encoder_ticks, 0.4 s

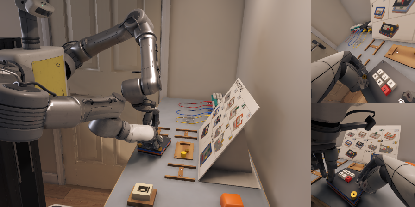R joints 75 64 -83 129 -159 45 -62, 551 -66 45, 16 57 -80, 97 7 24, 6, tips 17 39 133, 26 61 135, 7 62 135, -11 44 71. L joints 117 23 -119 96 -79 79 -27, 526 50 45, 0 0 -100, -35 -94 0, 17, tips 16 -33 134, 26 -65 136, 6 -67 135, -11 -46 61. Torso joints 649. Base. Camera 707 -917 481, -16 94 -30, 98 18 2
2899,2781,1106,3513,238,2556,1340,6,17,39,133,26,61,135,7,62,135,-11,44,71,3384,2314,692,3141,1154,2949,1740,17,16,-33,134,26,-65,136,6,-67,135,-11,-46,61,649,0,0,2048

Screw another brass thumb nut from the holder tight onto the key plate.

2886,2769,1098,3498,229,2551,1340,39,13,17,137,26,62,135,8,82,143,-11,44,71,3305,2311,669,2944,1454,3066,2045,9,16,-37,134,25,-61,135,6,-62,135,-11,-43,71,648,0,0,2048
